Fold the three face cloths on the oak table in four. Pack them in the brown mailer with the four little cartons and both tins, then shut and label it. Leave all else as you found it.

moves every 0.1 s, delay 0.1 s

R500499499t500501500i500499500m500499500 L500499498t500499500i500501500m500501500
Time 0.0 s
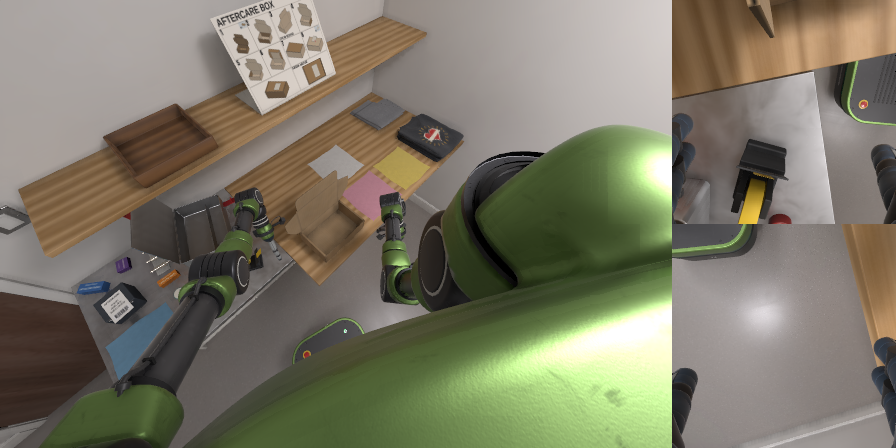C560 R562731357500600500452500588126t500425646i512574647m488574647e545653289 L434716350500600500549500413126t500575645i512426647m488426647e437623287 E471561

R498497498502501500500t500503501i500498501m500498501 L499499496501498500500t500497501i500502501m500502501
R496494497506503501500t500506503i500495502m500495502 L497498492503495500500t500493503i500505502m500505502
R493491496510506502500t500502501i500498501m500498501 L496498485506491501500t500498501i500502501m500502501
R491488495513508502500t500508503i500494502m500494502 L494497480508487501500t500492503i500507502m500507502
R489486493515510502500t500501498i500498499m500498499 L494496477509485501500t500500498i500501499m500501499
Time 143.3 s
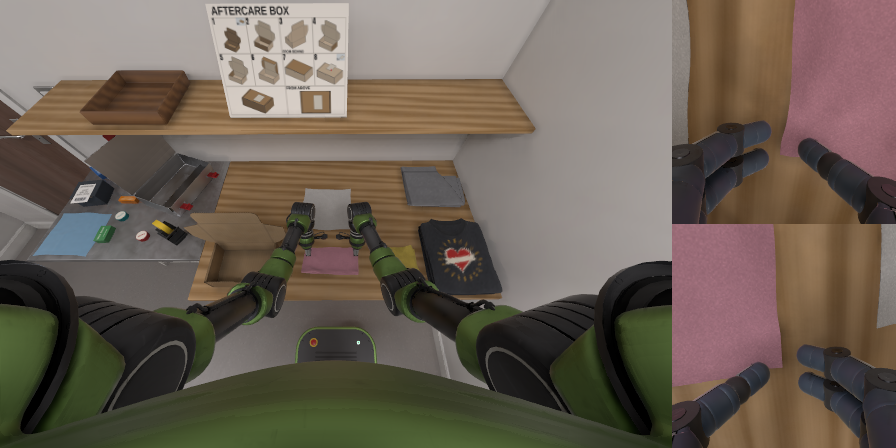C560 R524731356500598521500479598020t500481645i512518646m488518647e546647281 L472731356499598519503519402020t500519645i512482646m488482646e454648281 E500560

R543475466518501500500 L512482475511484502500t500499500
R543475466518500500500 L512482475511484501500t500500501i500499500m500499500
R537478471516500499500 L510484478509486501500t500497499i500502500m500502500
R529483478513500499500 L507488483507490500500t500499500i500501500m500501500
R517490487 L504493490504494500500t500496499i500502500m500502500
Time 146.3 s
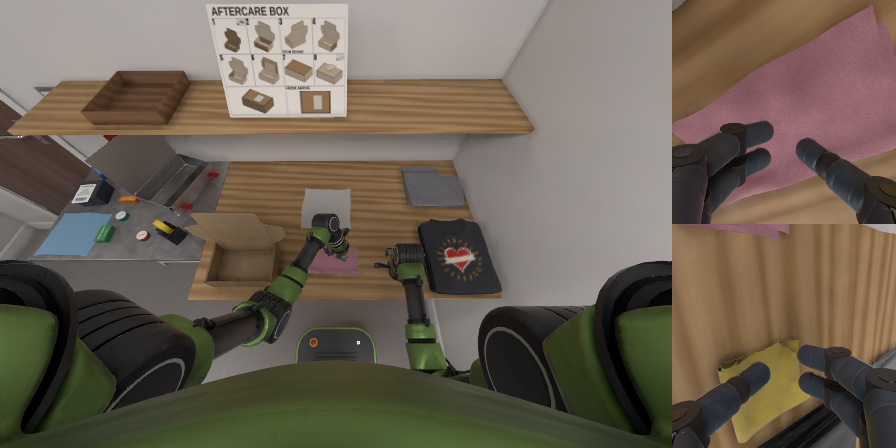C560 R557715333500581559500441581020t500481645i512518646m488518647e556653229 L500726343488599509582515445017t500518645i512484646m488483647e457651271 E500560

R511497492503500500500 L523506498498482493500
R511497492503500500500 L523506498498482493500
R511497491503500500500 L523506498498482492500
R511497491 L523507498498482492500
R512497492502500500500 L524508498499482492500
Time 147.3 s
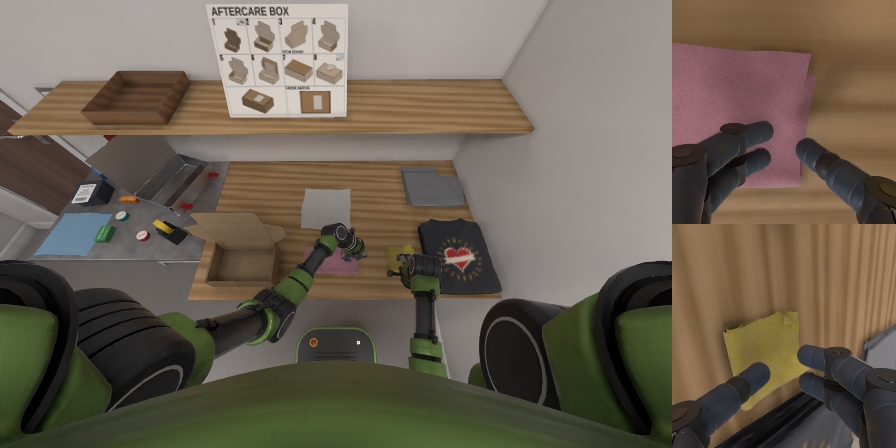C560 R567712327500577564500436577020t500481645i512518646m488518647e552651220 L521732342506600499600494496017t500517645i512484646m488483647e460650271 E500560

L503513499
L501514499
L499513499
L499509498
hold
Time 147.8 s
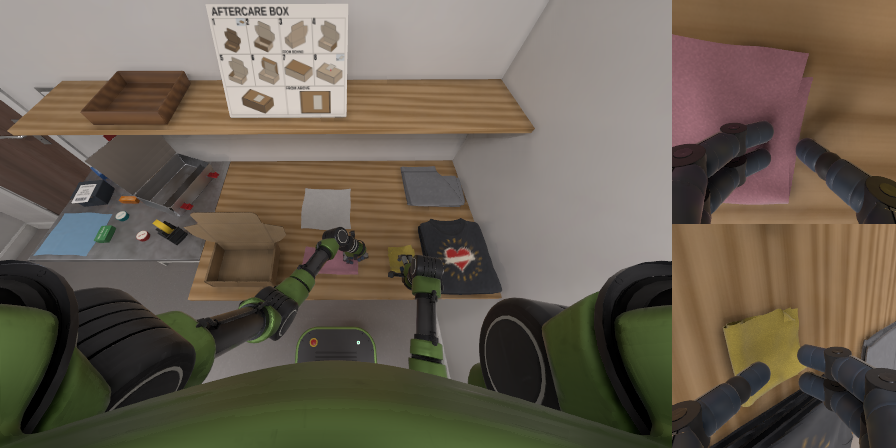C560 R567712327500577564500436577020t500481645i512518646m488518647e551651220 L523738342508600500600492500017t500517645i512484646m488484647e461650273 E500560

hold
hold
Li500500501m500499500
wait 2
Li500499501
R500499500
hold
Li500498501m500499501
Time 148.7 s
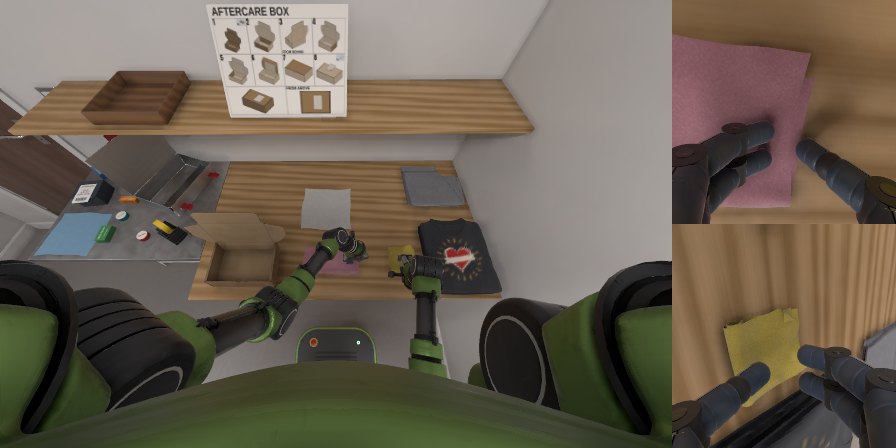C560 R567712327500577564500436577020t500481645i512518646m488518647e551651220 L523738342508600500600492500016t500517645i512484646m488484646e461650273 E500560

hold
hold
L499501488500506500500t500501501i500496501m500497501
L498502477500512500500t500503501i500494501m500495501
R499499499 L496502469500516500500t500503500i500493500m500494500
L495502466499517501500t500503500i500493501m500493501
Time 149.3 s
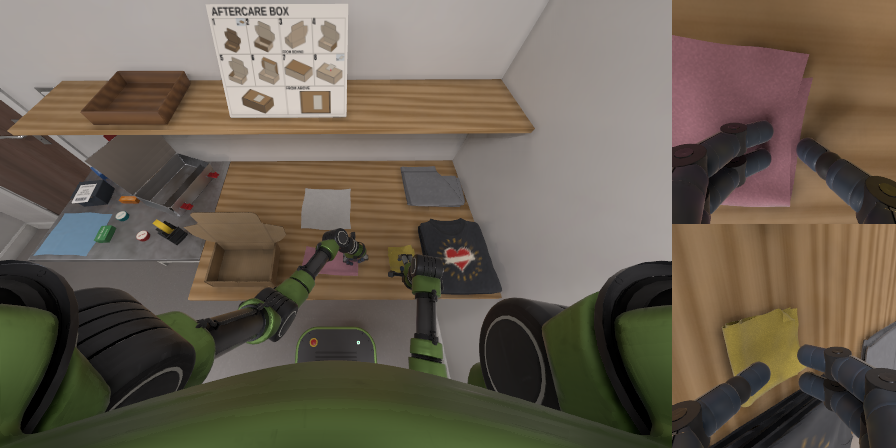C560 R567712327500577564500436577020t500481645i512518646m488518647e551651220 L523738338508600500599492492019t500519646i512482647m488483646e460651270 E500560

L493502467499517501500t500503500i500493501m500492501
L491502469499518501500t500504500i500492501m500491501
L489502471500518500500i500492501
L488502472500518500500t500504499i500492500m500492500
L486502473499518501500i500493500
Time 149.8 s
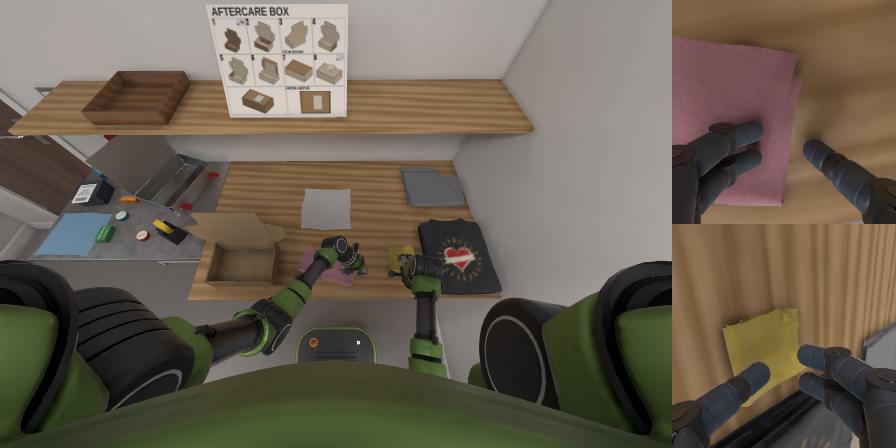C560 R567712327500577564500436577020t500481645i512518646m488518647e551651220 L520738326507600498594493466032t500524646i512475647m488475646e456653263 E500560

L484502474499518501500t500504500i500493500m500493500
L482502475499517501500m500494501
L481502476500517501500t500504501i500494501m500494501
L479502478500517501500t500503500m500495501
L477502480500518501500t500504500i500495501m500494501
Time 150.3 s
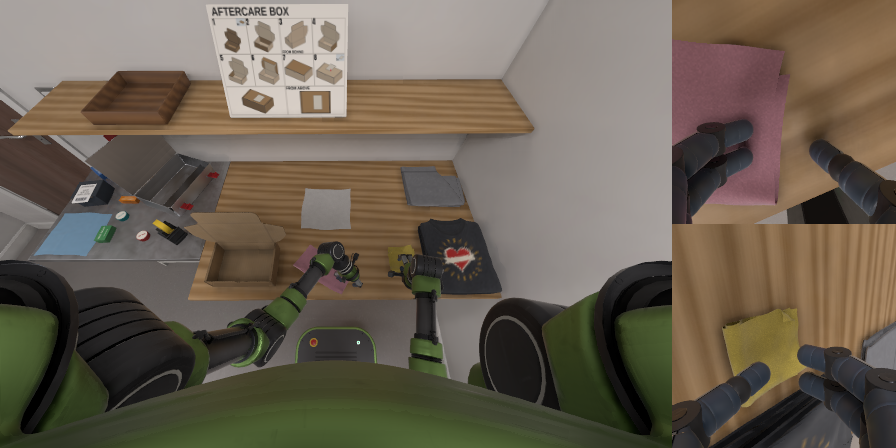C560 R567712327500577564500436577020t500481645i512518646m488518647e551651220 L514738317505600497584494446042t500528646i512469646m488469646e453654259 E500560

L475502482499518500500
L473502483499518500500t500503500i500495500m500494500
L471502485499517501500i500496500
L470502486499517501500t500504500i500495500m500494500
L468502488500517501500t500503500m500495501
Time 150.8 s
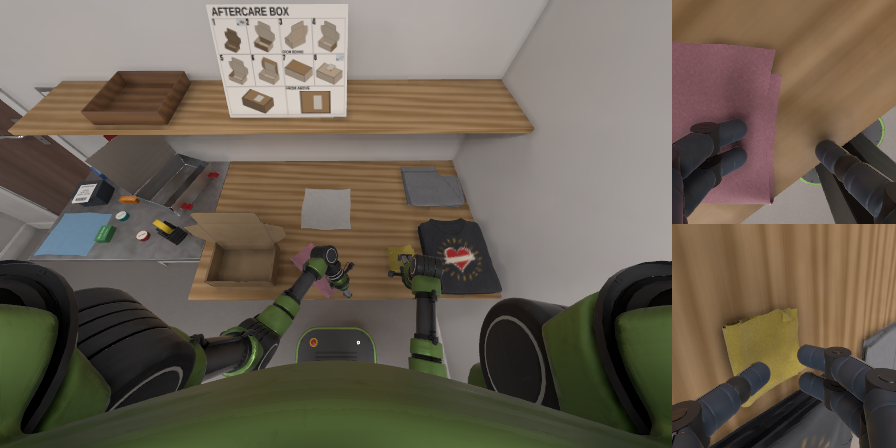C560 R567712327500577564500436577020t500481645i512518646m488518647e551651220 L504738310504600497566495425051t500533646i512464646m488465646e450655254 E500560

L466502489500517501500t500504500i500496501m500495501
L464502490500518501500
L462502492499518501500t500504500i500496501m500494501
L460502494499517501500i500497500
L461502496499516501500m500496500
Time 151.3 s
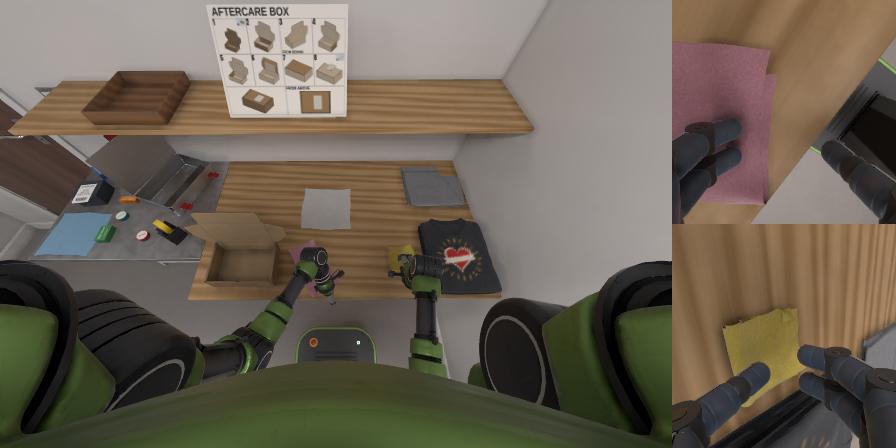C560 R567712327500577564500436577020t500481645i512518646m488518647e551651220 L488738306502600497542497409060t500538646i512460647m488460647e446655248 E500560

L472502497499511501500m500498500
hold
Li500501500m500500501
Lm500501501
hold
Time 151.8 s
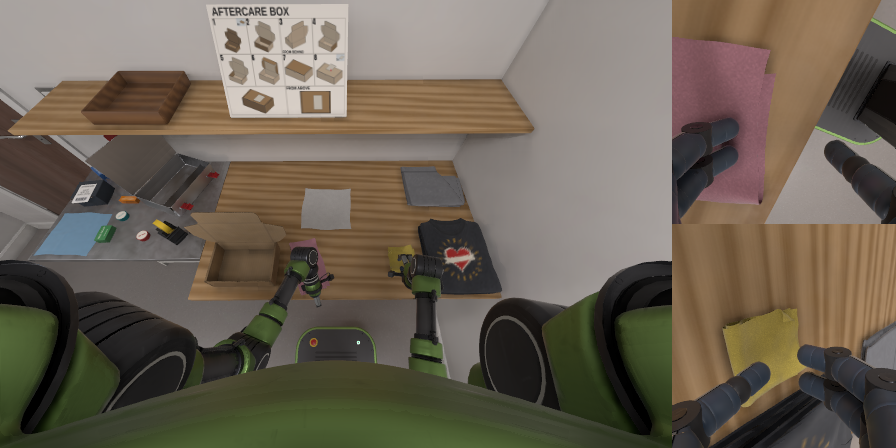C560 R567712327500577564500436577020t500481645i512518646m488518647e551651220 L480738305501600497531497405063t500539645i512459646m488459647e446655247 E500560

L498502498500501500500t500498500i500504500m500503500
L496504495505503502500t500497500i500502500m500502500
L495506492511505504500t500491499i500507500m500507500
L494508490516506505500t500498500i500505500m500505500
L493508489518507505500t500498500i500505500m500505500
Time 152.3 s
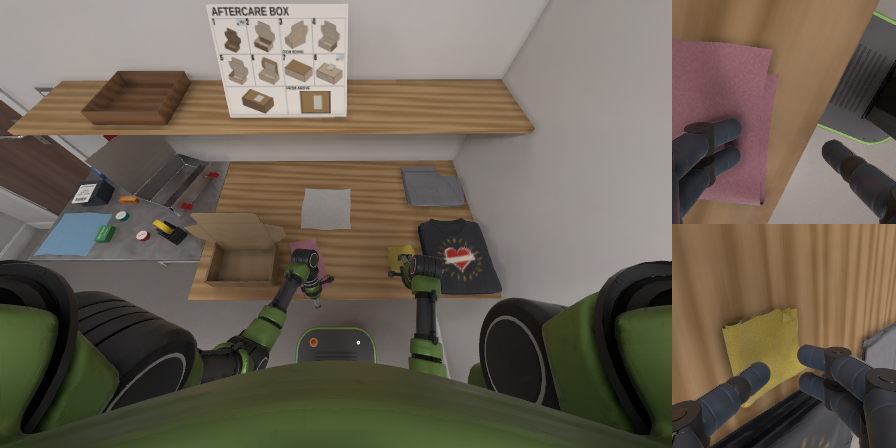C560 R567712327500577564500436577020t500481645i512518646m488518647e551651220 L479739304498600506527506404055t500534645i512462646m488461647e443655241 E500560

L493508489518507504500i500505500m500505500
L493507490518507504500t500495500i500503500m500503500
L493507490518507503500t500487497i500509499m500509499
L493506491518507503500t500497500i500505500m500505500
L493506492518507503500m500505500
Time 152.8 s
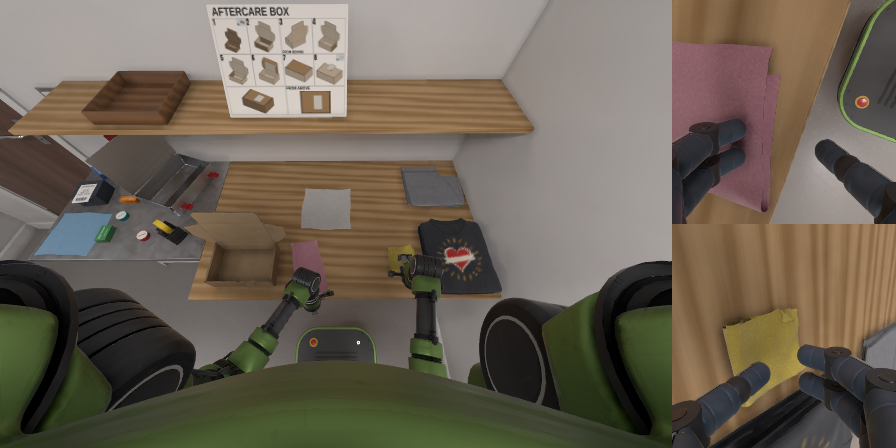C560 R567712327500577564500436577020t500481645i512518646m488518647e551651221 L477741302494595531517532407048t500530645i512465646m488465646e436653231 E500560

L493506492519507503500t500502502i500504501m500504501
L493505492519508502500i500505500m500505500
L493505492519508502500t500497500
L494504493519508501500i500506500m500506500
L495504493519507501500t500497500i500505500m500505500
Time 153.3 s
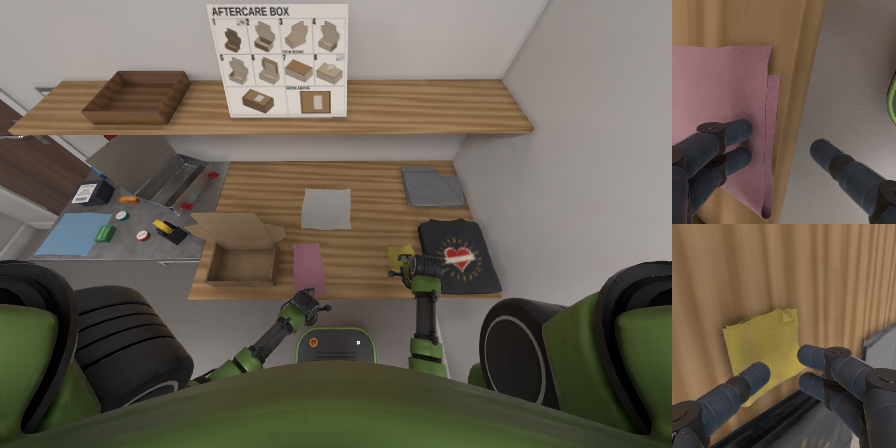C560 R567712327500577564500436577020t500481645i512518646m488518647e551651221 L474744299496580559505560420041t500527646i512469647m488470647e423649222 E500560

L495503493519505500500i500505500m500505500
L496503493519503500500t500496500i500506500m500506500
L496503494519502500500i500506500
L497502495518501500500t500495500i500506500m500506500
L498500495514501499500t500495500i500507499m500506499
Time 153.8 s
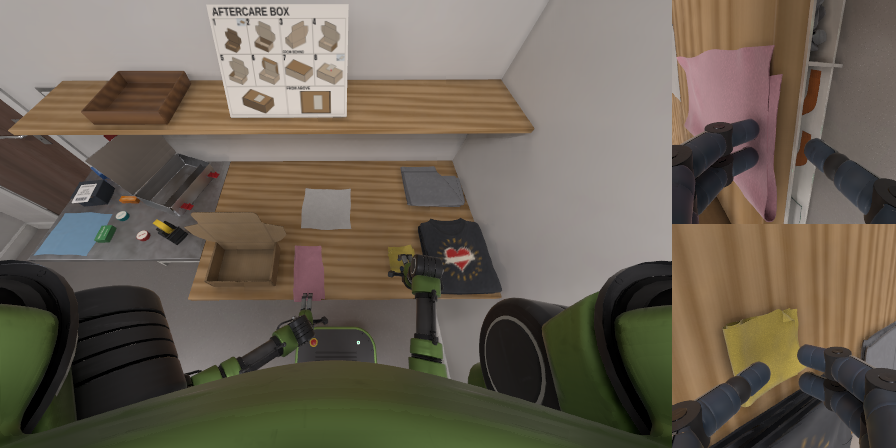C560 R567712327500577564500436577020t500481645i512518646m488518647e551651221 L472744297499560580500580440031t500523646i512474647m488475647e412647228 E500560

L500497496509501499500t500495500i500507499m500506499
L500496496506500500500t500495500i500507499m500506499
L500496496506500500500t500495500i500509500m500509500
L500496496503500500500t500495500i500505500m500505500
L500496496500500500500t500495500i500505500m500504500
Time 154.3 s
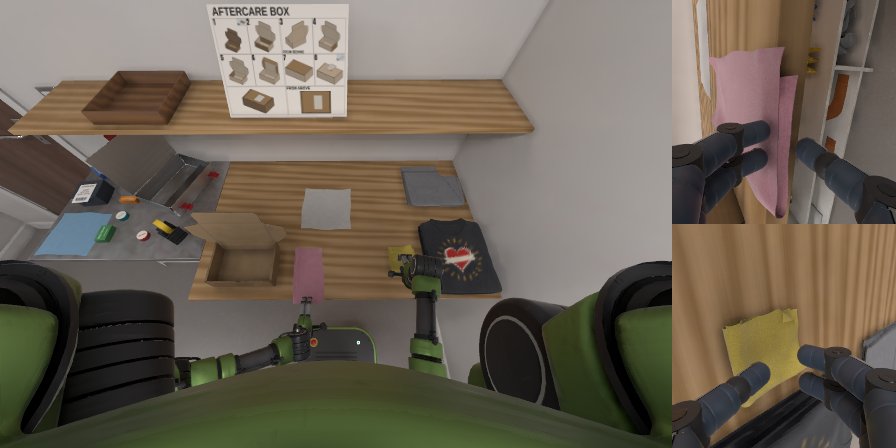C560 R567712327500577564500436577020t500481645i512518646m488518647e551651220 L472743296500549587500587451017t500516646i512483647m488482646e409646234 E500560

L501495497498500500500t500495500i500506500m500505500
L501496499t500495500
L501497500t500495500i500505500m500505500
Lt500495500i500506500m500505500
Lt500495500i500506500m500505500
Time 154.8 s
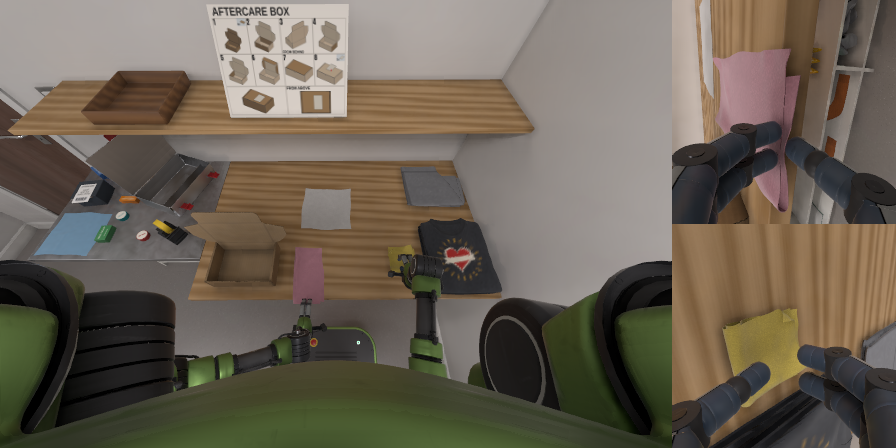C560 R567712327500577564500436577020t500481645i512518646m488518647e551651220 L472742295500550587500587450002t500509646i512490647m488489647e407646234 E500560

Lt500495500i500506500m500505500
Lt500494499i500507499m500506499
Lm500506499
Lt500497499m500507499
Lt500492497i500507497m500505498
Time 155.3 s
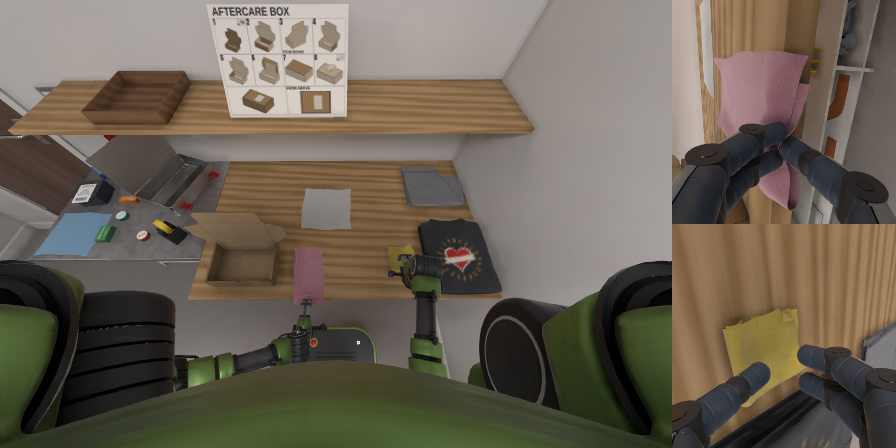C560 R567712327500577564500436577020t500481645i512518646m488518647e551651220 L472742295500550587500587450000t500506647i512494648m488493648e407646234 E500560

Lt500483491i500514493m500512494
L500500500t500474485i500521489m500519490
L500500501t500473483i500522488m500520489
hold
hold
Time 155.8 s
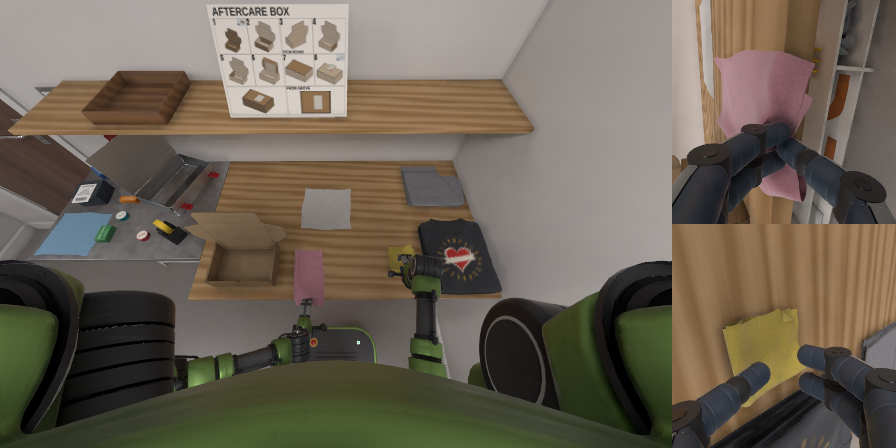C560 R567712327500577564500436577020t500481645i512518646m488518647e551651221 L472742295500550587500587450000t500503646i512496647m488495647e407646234 E500560

Lt500476485
hold
hold
hold
hold
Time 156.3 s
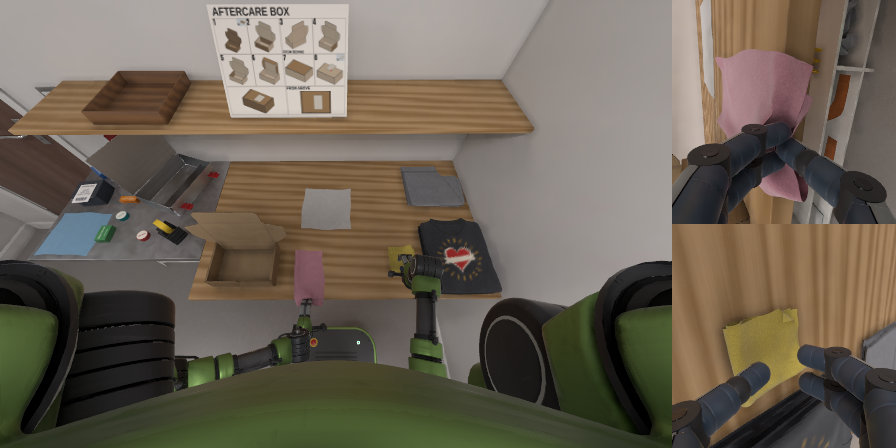C560 R567712327500577564500436577020t500481645i512518646m488518647e551651221 L472741295500550587500587450000t500503645i512496647m488495647e407646234 E500560

hold
hold
hold
hold
hold
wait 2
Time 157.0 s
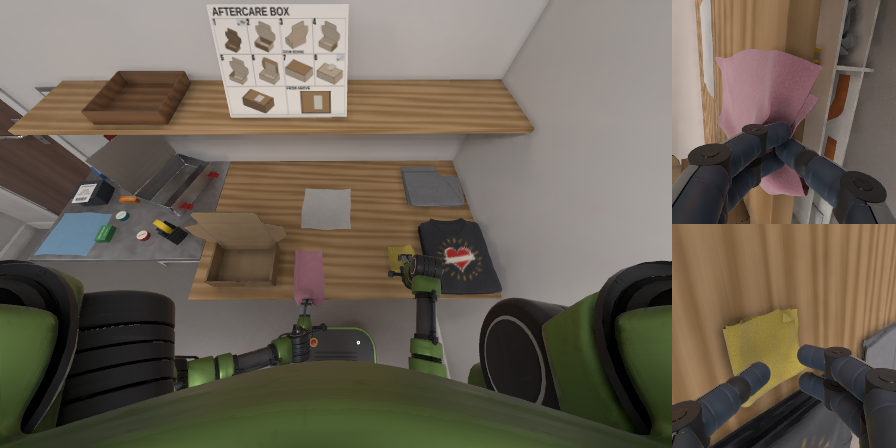C560 R567712327500577564500436577020t500481645i512518646m488518647e551651221 L472742295500550587500587450000t500503645i512497647m488495647e407646234 E500560

hold
L500501500501500500500
L500502499505500500500t500480488i500518490m500517491
L499503499511500500500t500490494i500509495m500510495
L498504499514500500500t500506500i500495499m500497499
L498503500515500500500t500505500i500496499m500499499
L499503500514500500500t500514501i500487500m500490500
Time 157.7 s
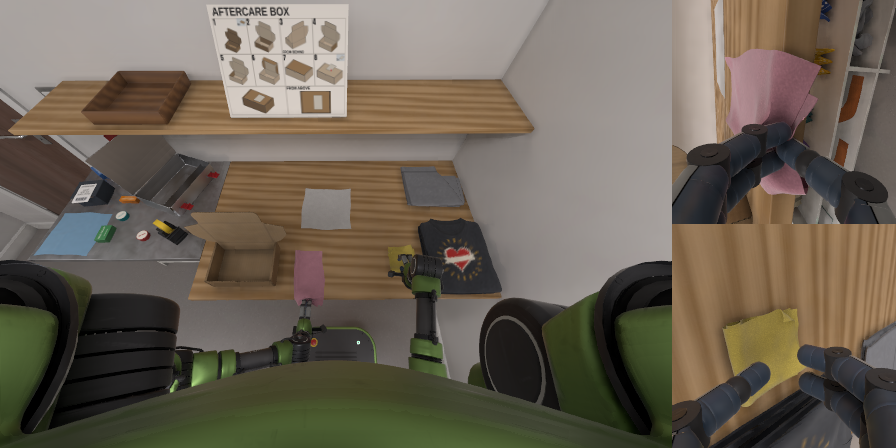C560 R567712327500577564500436577020t500481645i512518646m488518647e551651221 L472742295500541591500591459000t500504645i512496647m488494647e408647240 E500560

L500502500512500500500t500509501i500493500m500495500
L500502501510500500500t500511500i500489500m500490500
L500501501508500500500t500506500i500494500
L500501501505500500500
Lt500501500
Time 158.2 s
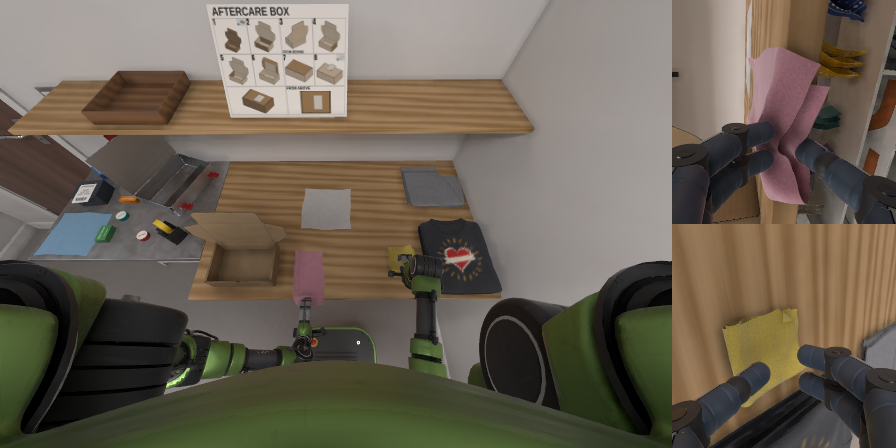C560 R567712327500577564500436577020t500481645i512518646m488518647e551651220 L471743296500524597500597476017t500518645i512484646m488485646e413649248 E500560

hold
hold
L500498501494500500500t500501500i500498500m500498500
L500497502488500500500i500499500
L499496503482500500500
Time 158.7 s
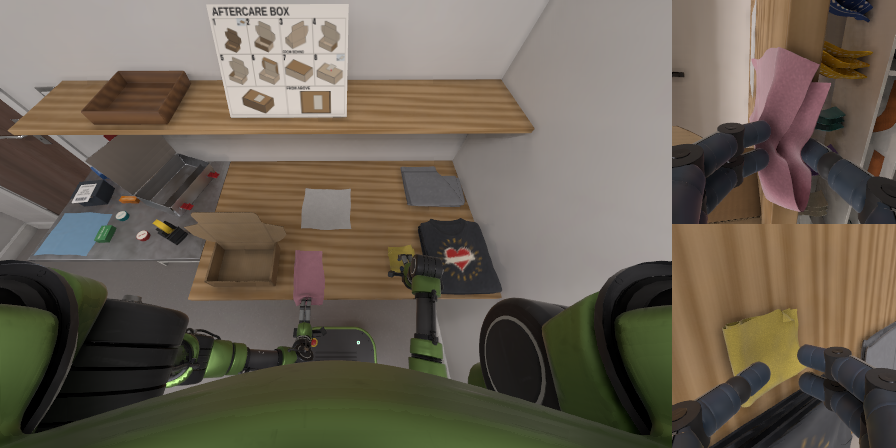C560 R567712327500577564500436577020t500481645i512518646m488518647e551651220 L471743296500524597500597476020t500519646i512482646m488482646e413649248 E500560

L499496504479500500500t500499500
L500496504479500500500t500496499i500503500m500502500
L502497503481500499500t500491497i500506498m500506499
L502499502484501499500t500485494i500512496m500512497
L502501501489501500500t500480491i500516494m500516494
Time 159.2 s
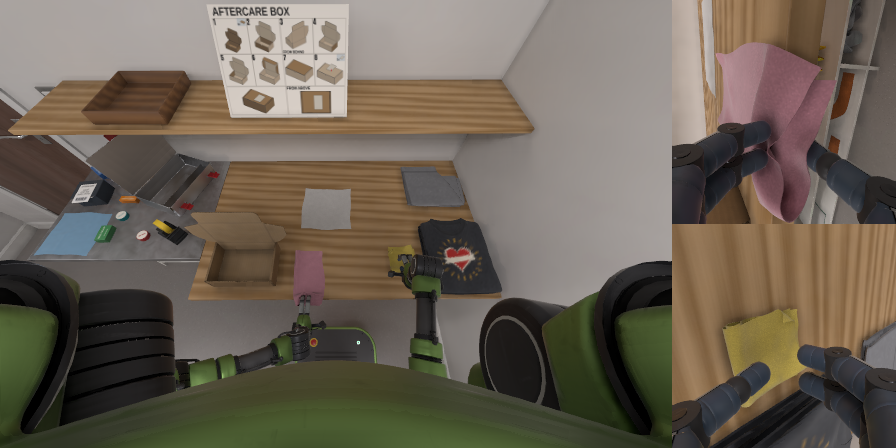C560 R568712327500577564500436577020t500481645i512518646m488518647e552651221 L471742298499551586500586449017t500517645i512483646m488482646e410646230 E500560

L501501499496500500500t500482491i500515494m500515494
L500502497503500500500t500488494i500514495m500514494
L499502496509500500500t500492496m500514495
L498502495513500501500i500513495
L498502495514500501500i500513495
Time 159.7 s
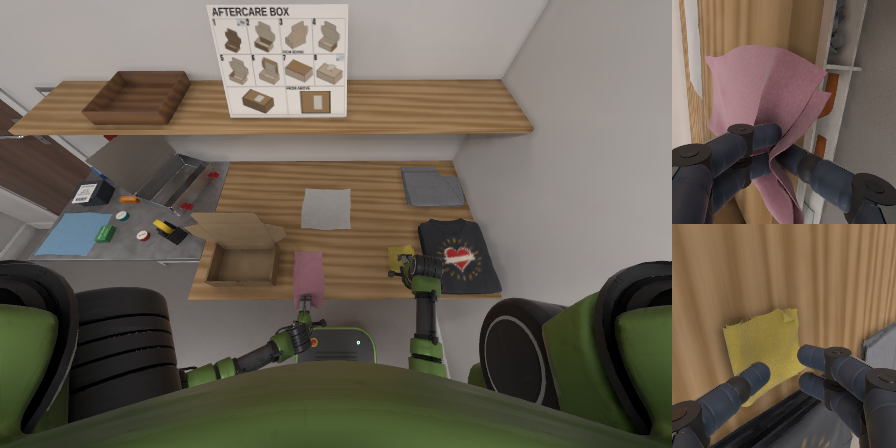C560 R567712327500577564500436577020t500481645i512518646m488518647e551651221 L471742297500554584500584446000t500502639i512490644m488490643e410646228 E500560

L500500497513500500500t500491496i500513495m500512496
L501498498510501500500i500513495
L501497499508501499500m500512495
L501498499t500489495i500513494m500513494
L501499499
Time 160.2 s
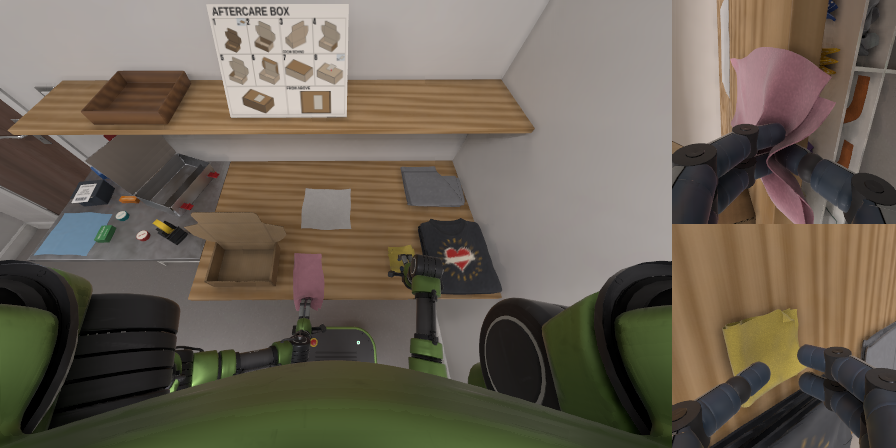C560 R567712327500577564500436577020t500481645i512518646m488518647e551651220 L471742296500539592500592461000t500502640i512493644m488492644e408646239 E500560

hold
Li500513494
Lt500489494
L500499500
L500494502496500501500
L499487505491499501500
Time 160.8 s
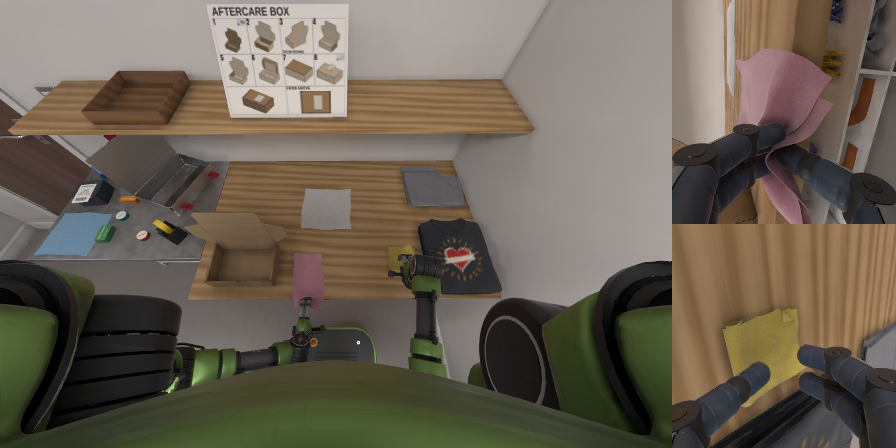C560 R567712327500577564500436577020t500481645i512518646m488518647e551651220 L471741296501538593500593462000t500502640i512493645m488492644e408647241 E500560

L499482508488499500500
L500481510487500500500
L500481513487500500500
L500481516487500500500
L501482519487500500500i500513494m500513494
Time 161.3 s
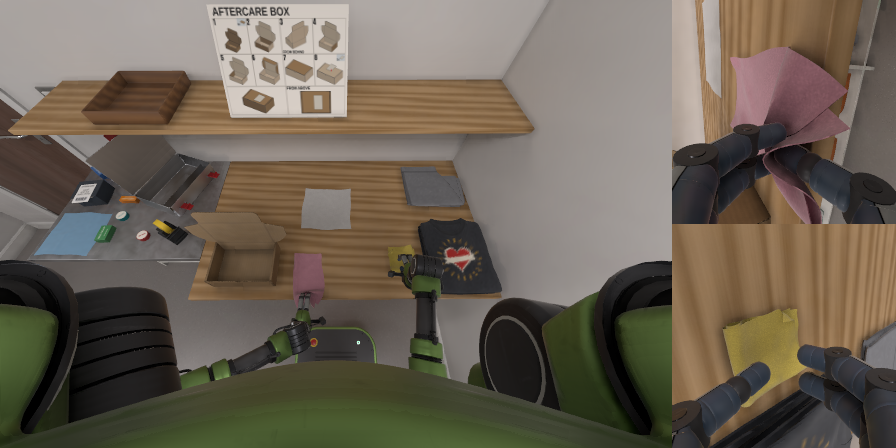C560 R567712327500577564500436577020t500481645i512518646m488518647e552651221 L471734301499556583500583444000t500502640i512493645m488492644e410644222 E500560

L501483520487501500500
L501485522487501500500
L500486523487500500500
L499488525487500500500
L499490524488500500500
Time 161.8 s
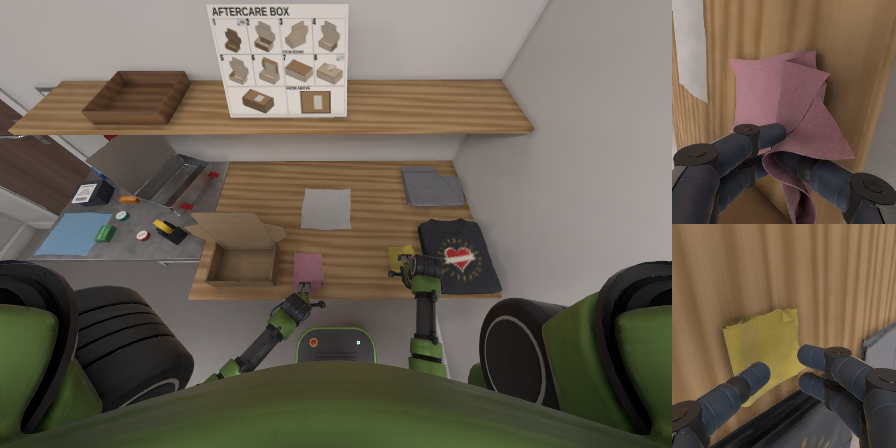C560 R567712327500577564500436577020t500481645i512518646m488518647e551651221 L471728310500571570500570429000t500502640i512493645m488492644e425647216 E500560

L499494517491500500500
L500497509
hold
L500499500
hold
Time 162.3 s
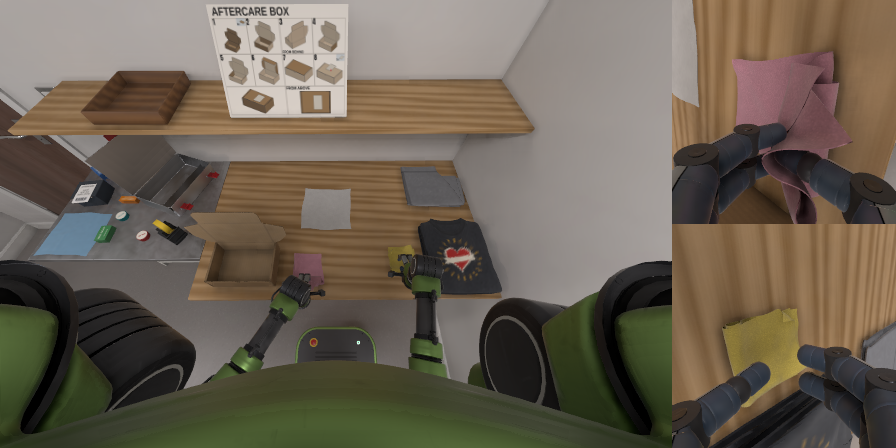C560 R567712327500577564500436577020t500481645i512518646m488518647e551651220 L470726314500577564500564423000t500502640i512493645m488492644e431649219 E500560

hold
hold
L500498509496500500500
L500497518491500500500
L499496525488500500500m500513494
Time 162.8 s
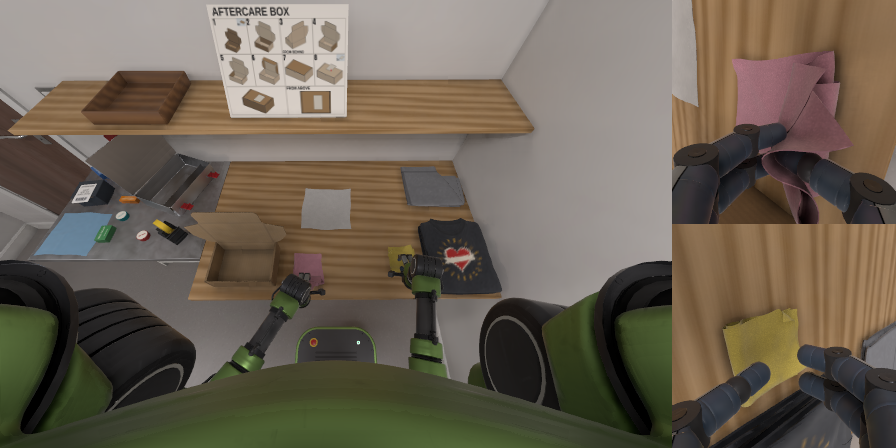C560 R567712327500577564500436577020t500481645i512518646m488518647e551651221 L471726316500578563500563422000t500502640i512493645m488492644e431650220 E500560

L499497526487500500500
L499499526487500500500
L499501526486500500500t500488494
L499503525486500500500
L499504524486500500500
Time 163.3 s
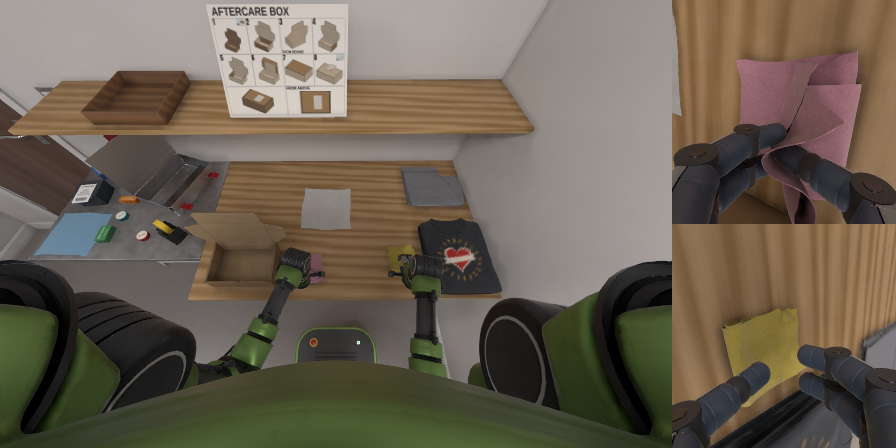C560 R567712327500577564500436577020t500481645i512518646m488518647e551651220 L470726328501590544500544410000t500502640i512493645m488492645e443654238 E500560

L499506522487500501500i500514493m500514494
L499508521487500501500
L500510519487500500500
L500511517487499500500
L499512515487499500500
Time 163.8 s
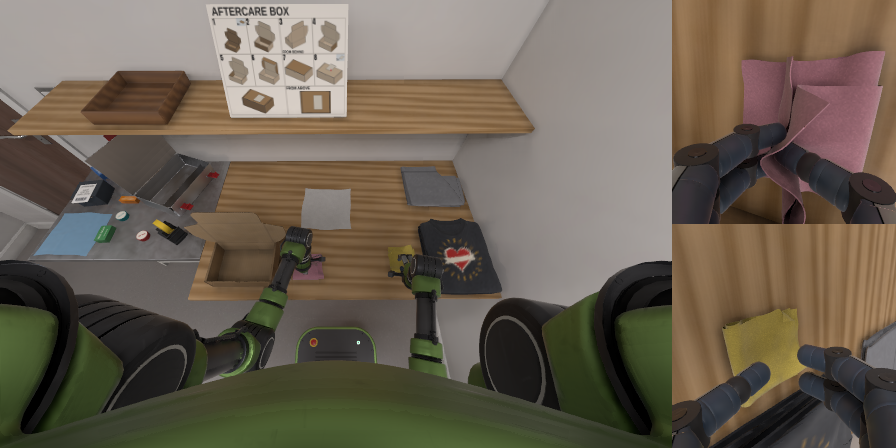C560 R567712327500577564500436577020t500481645i512518646m488518647e551651220 L470730337500597525500525403000t500502640i512493645m488493645e449654258 E500560

L499513513487500500500
L499514510487500500500
L499514507487500500500
L500510504491500500500
hold
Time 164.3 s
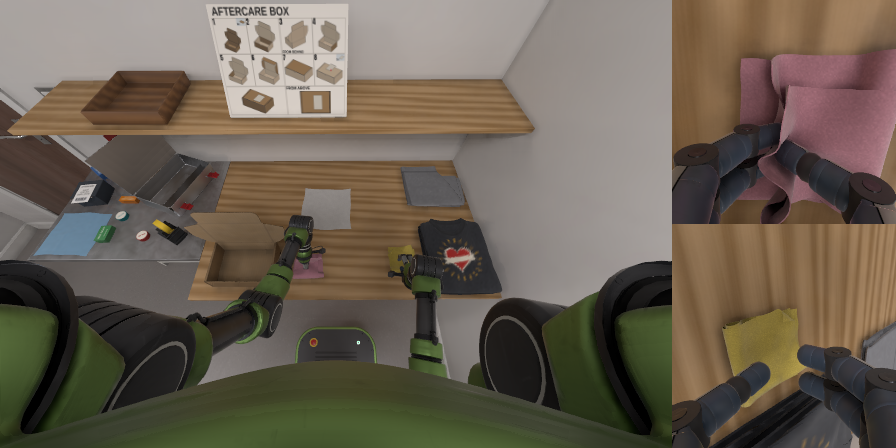C560 R567712327500577564500436577020t500481645i512518646m488518647e551651220 L470736341500600506500506400000t500501640i512493645m488493645e452650275 E500560

hold
hold
hold
hold
hold
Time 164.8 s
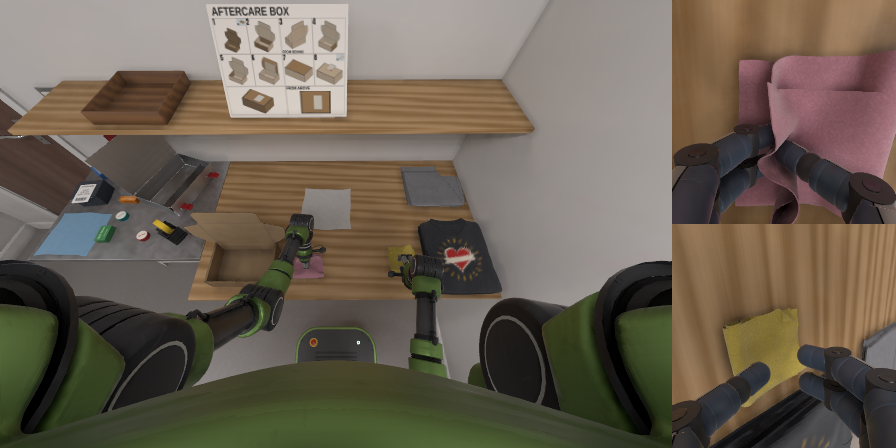C560 R567712327500577564500436577020t500481645i512518646m488518647e551651220 L470737341500600505500505400000t500501640i512493645m488493645e452650276 E500560

L499499502
L499498505t500496498i500508496m500508496
L500498508501500500500t500507503i500498500m500499500
L500498510502500500500t500514506i500492502m500493502
L500497512504500500500t500517506i500490502m500490502
L500496512505500500500
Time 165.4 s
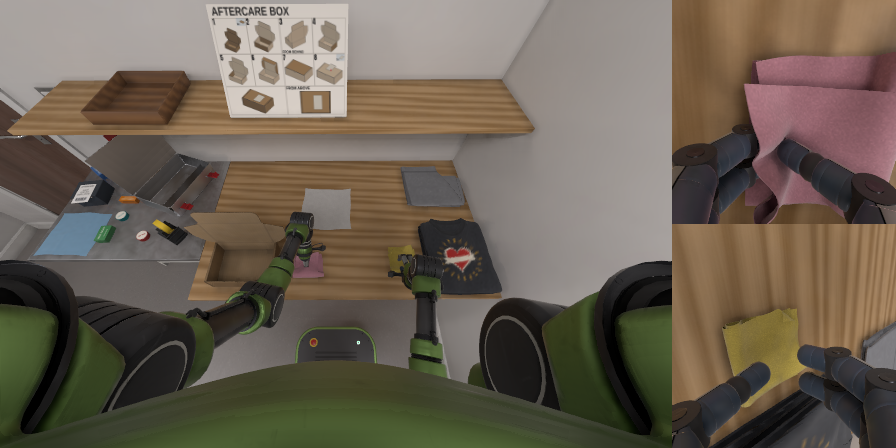C560 R567712327500577564500436577020t500481645i512518646m488518647e551651220 L470736343500600506500506400000t500507642i512491645m488491645e453649278 E500560

L500491509507500500500t500507501i500494501
L500485505510500500500i500497500
L503481497511500500500
L507478489513500500500
L514476481515500500500
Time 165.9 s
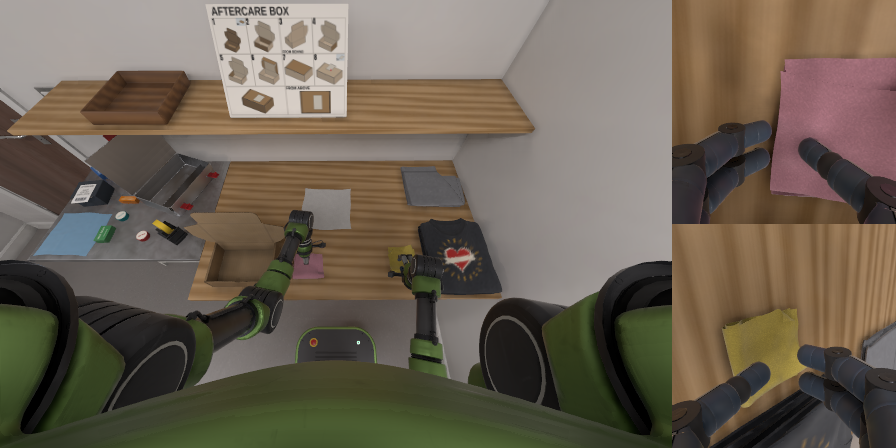C560 R567712327500577564500436577020t500481645i512518646m488518647e551651220 L470732347500598518500518402020t500520646i512482647m488482647e452651273 E500560

L519474476517500500500
L526475474518500500500
L532478474517500500500
L539483475514500500500
L544487476512500499500
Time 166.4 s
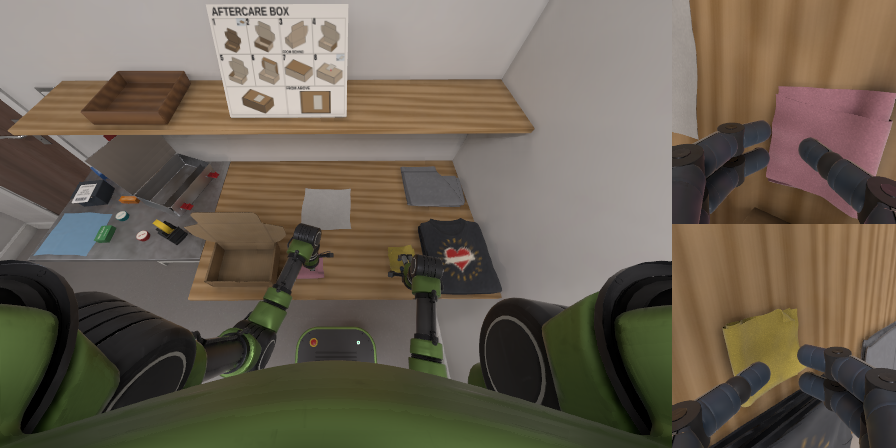C560 R567712327500577564500436577020t500481645i512518646m488518647e551651220 L479721339499591541500541409020t500520646i512482647m488482647e448655252 E500560

L542491480509500499500
L536495485507500499500
L522497491
L510499495
hold
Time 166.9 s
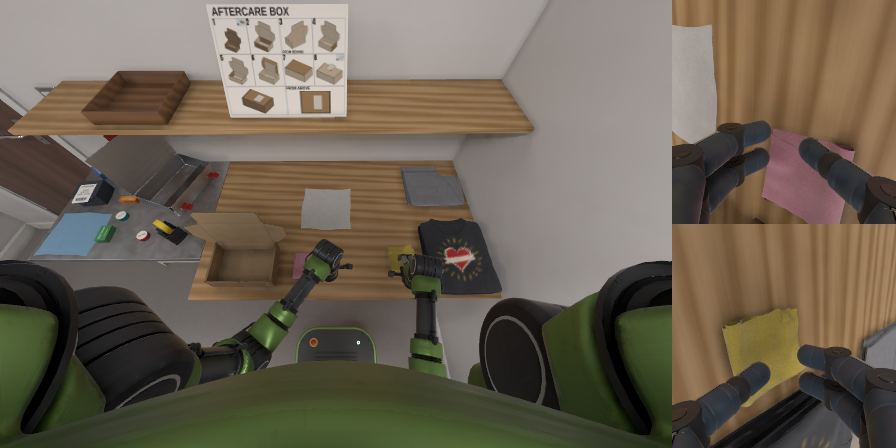C560 R567712327500577564500436577020t500481645i512518646m488518647e551651220 L495717331499585553500553415020t500520646i512482647m488482647e446655247 E500560

hold
hold
hold
R497500506499503502500
R493501513498507505500m500499500
R489502522496511507500i500499500
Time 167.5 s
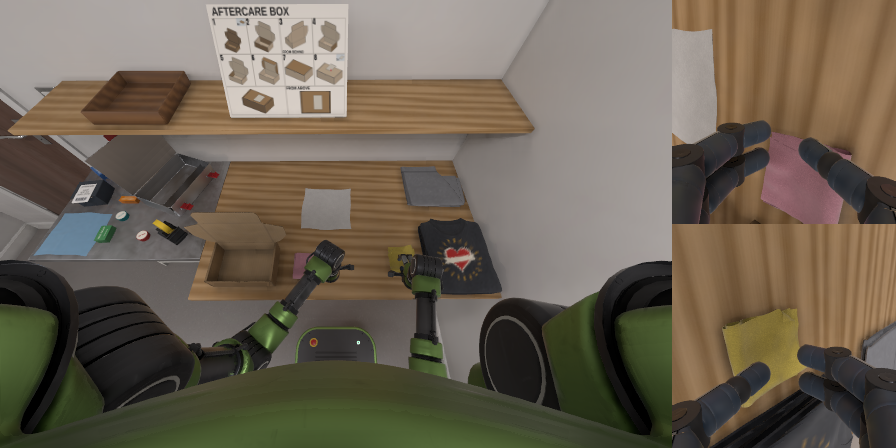C560 R567712327500577564501436577020t500481645i512518646m488518647e551651221 L496717331500585553500553415020t500520646i512482647m488482647e446655247 E500560

R486503527495514509500
R484503531495515510500
R482503531494516510500i500501500
R481504530494516510500t500503499i500498500m500497499
R480504530494516511500t500501500i500499500m500499500
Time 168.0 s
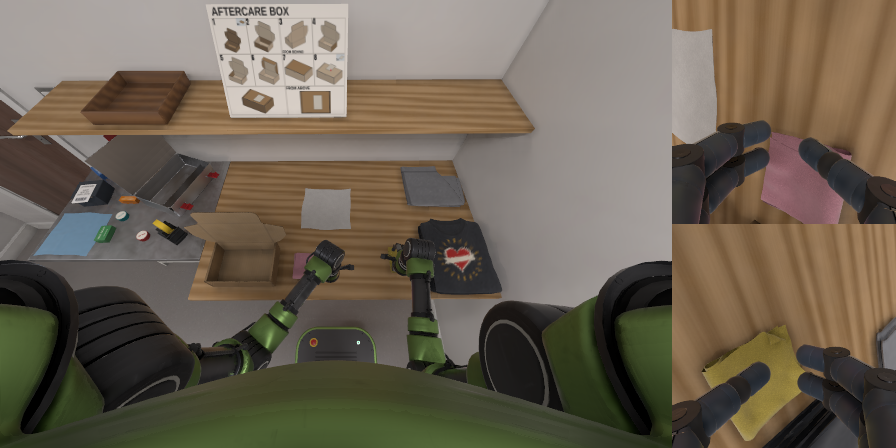C560 R560714340503582557527444578019t500481645i512518646m488517647e555655238 L496717331500585553500553415020t500520646i512482647m488482647e446655246 E500560

R480505529495516511500t500503499m500498499
R479505530495516511500t500505499i500496499m500496499
R479505529495515510500t500500501i500500501m500501500
R478505529494515510500t500498501m500501501
R478505528495515511500t500497501i500501501
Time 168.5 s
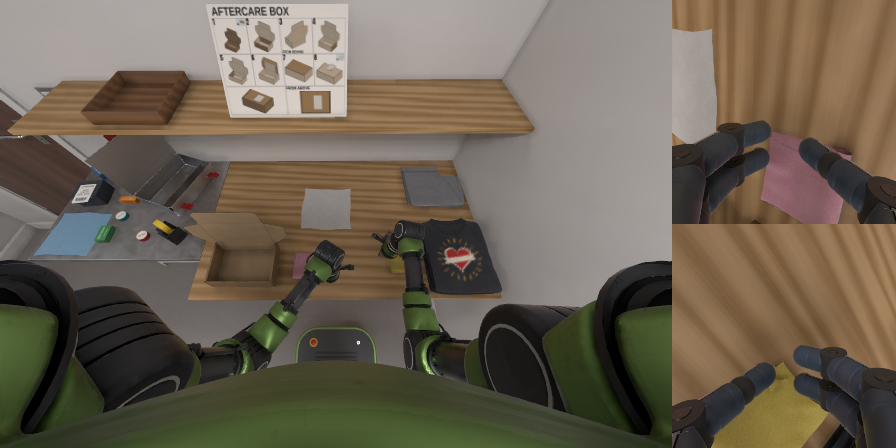C560 R553717352503586550552455573012t500485644i512515646m488514646e556655251 L496717331500585553500553415020t500520646i512482647m488482647e446655246 E500560

R477506528496516511500t500499500
R476507527497516511500
R475507527499516511500
R474508526500516512500
R474508526500516512500
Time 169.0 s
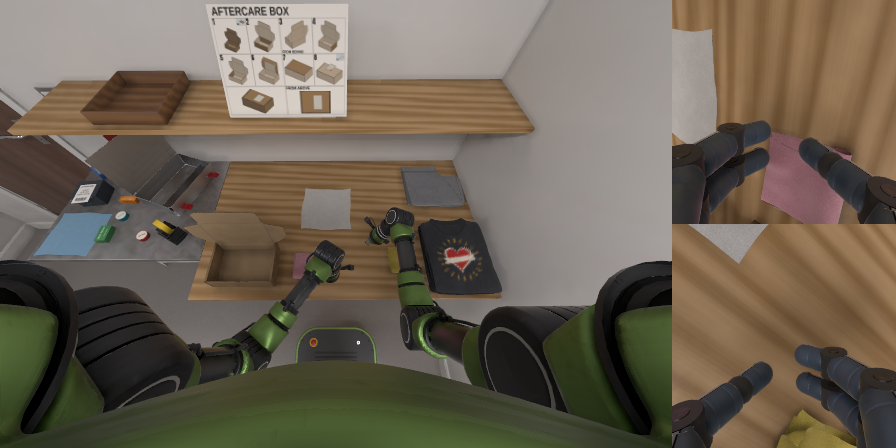C560 R542720365500590544574470560016t500483645i512516647m488516647e556653265 L496717331500585553500553415020t500520646i512482647m488482647e446655246 E500560

R473509526500516511500
R472509526500516511500
R470510524500516511500
R469510524500516512500
R469511524500516512500
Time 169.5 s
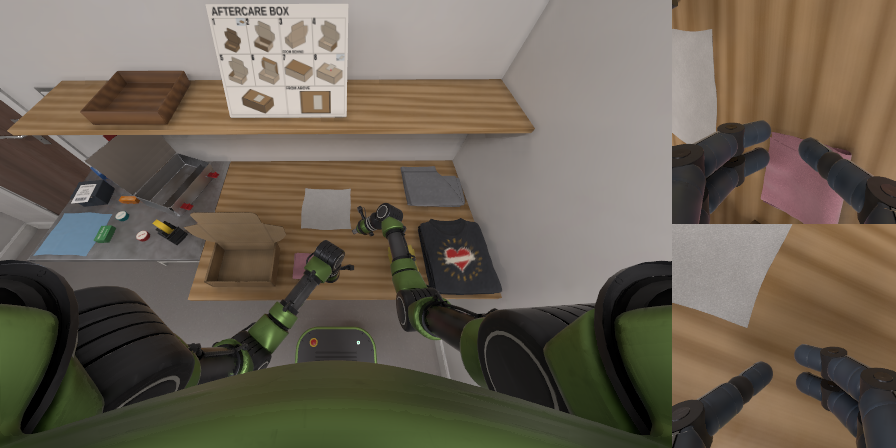C560 R529725378496590544591486538016t500483645i512516647m488516647e553649277 L496717330500585553500553415020t500520646i512482647m488482647e446655246 E500560

R468511524501517511500
R467512523501517511500
R467512522500516511500
R472510519500513510500
R478509514500510507500
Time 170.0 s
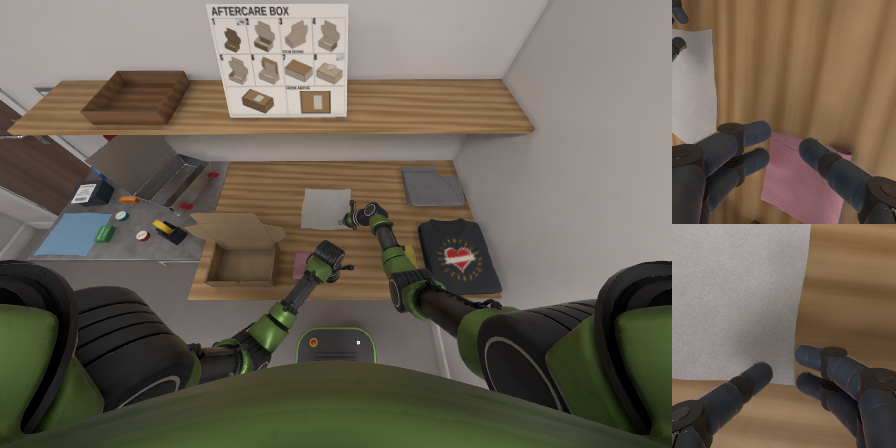C560 R516730387492589545599500516016t500483645i512516647m488516647e550645287 L496717330500585553500553415020t500520646i512482647m488482647e446655246 E500560

R487510507501506504500
R494513502
R499514500
R500513499
R501508499
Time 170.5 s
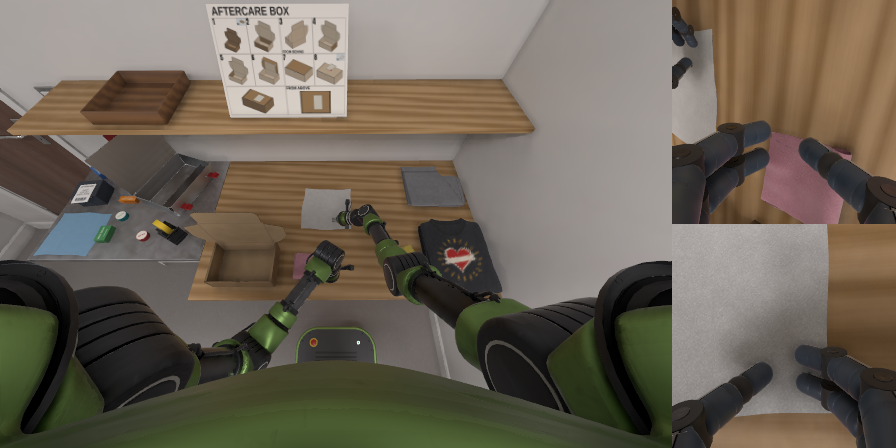C560 R510735391491588546600507507016t500483645i512516647m488516647e547640295 L496717330500585553500553415020t500520646i512482647m488482647e446655246 E500560

hold
hold
R500501498
Rm500502501
hold
R501501497m500503501
